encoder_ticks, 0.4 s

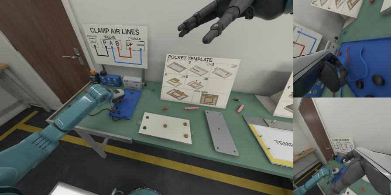R joints 93 32 -36 105 -85 78 -106, 442 -29 446, -31 77 -55, 93 36 -3, 96, tips 15 -12 123, 21 106 124, 4 106 125. L joints 33 40 -25 106 26 -67 4, 575 300 20, 23 25 -94, -92 38 -12, 0, tips 18 -37 106, 20 -52 108, 6 -44 65. Torso joints 281. Base. Head 13 43. Camera 159 18 491, 71 16 -69, 22 -98 0
3106,2414,1635,3245,1083,2931,843,96,15,-12,123,21,106,124,4,106,125,2428,2503,1767,3254,2345,1285,2089,0,18,-37,106,20,-52,108,6,-44,65,281,0,0,2048,2192,2541

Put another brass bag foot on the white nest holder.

3106,2414,1635,3245,1084,2931,843,96,15,-12,123,21,106,124,4,106,125,2487,2506,1755,3351,2417,1188,2066,0,18,-40,105,20,-48,106,6,-45,64,281,0,0,2048,2191,2541
